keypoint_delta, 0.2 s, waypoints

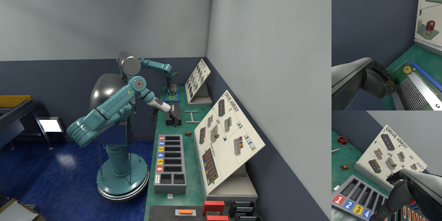R -24 460 654, 0 100 0, 98 0 -19, 96, tips 15 -12 123, 21 106 124, 4 106 125. L 14 638 1550, 0 100 0, 3 0 -100, 14, tips 16 -32 124, 24 -60 125, 6 -62 124. Base. Camera 701, -1 52 86, 100 3 0

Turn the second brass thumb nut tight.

R500500500t500500500i500500500 L499500501490500515511500482t500487496i499504499m500504498 B500500500
